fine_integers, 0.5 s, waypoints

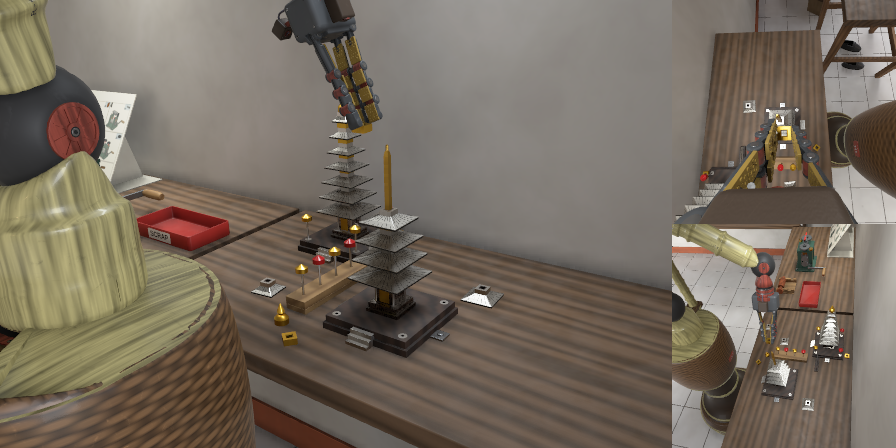R 480 -63 342, 1 -40 -92, -100 -2 -1, 21. Base. Camera -257 -604 514, 73 59 -35, 61 -79 -5
47992,-6258,34238,20132,-19856,4284,2090,0,0,0

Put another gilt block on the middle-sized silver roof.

49217,-9662,34376,19875,-19962,4366,11,-6,-1,-1
